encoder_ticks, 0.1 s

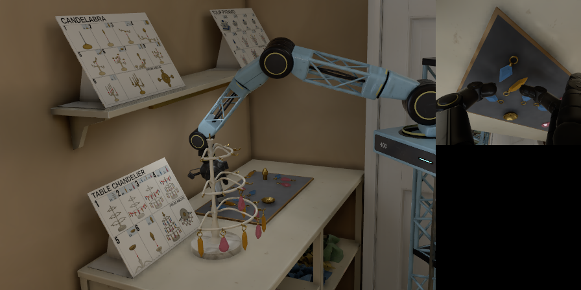R joints 30 67 -17 73 9 52 61, 614 -515 51, -25 0 -97, -25 -97 6, 42, tips 0 -34 158, 30 122 159, 0 31 160, -30 124 157. Torso joints 652. Base. Camera 1190 1319 788, -29 -92 -26, -95 31 -5
2389,2808,1857,2884,2145,2645,2741,42,0,-34,158,30,122,159,0,31,160,-30,124,157,652,0,0,2048

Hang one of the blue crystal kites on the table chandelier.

2395,2828,1859,2851,2144,2659,2738,42,0,-34,158,30,126,155,0,32,160,-30,124,157,652,0,0,2048
